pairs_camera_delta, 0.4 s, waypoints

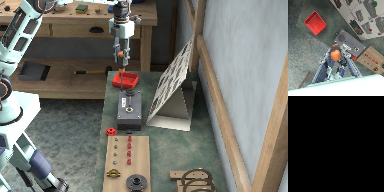R -99 -162 1691, -3 83 56, 77 37 -51, 32. Base. Camera 1051, 3 -83 -56

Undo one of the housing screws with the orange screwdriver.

position x=+3 y=+1 z=+4 rotation rx=+1.2 ry=-46.7 rz=-31.0 grip=-32 | base forward=+0 left=+0 turn_left=+0.0
